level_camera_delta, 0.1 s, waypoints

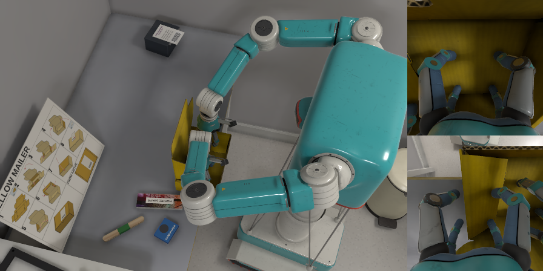R 39 1426 860, 0 100 0, -85 -1 -53, 75, tips 0 -44 123, 46 0 123, 0 44 123, -43 0 123. L 9 1468 732, 0 100 0, 52 0 -85, 87, tips 0 50 123, 50 0 123, 0 -51 123, -50 0 123. Base. Camera 2283, 1 86 51, 100 -2 0

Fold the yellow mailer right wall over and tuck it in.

R500528506499500500499i499500500m500499500r500500500 L501511498500501500499t500500500i511500500m500500500r493500500 B499500500
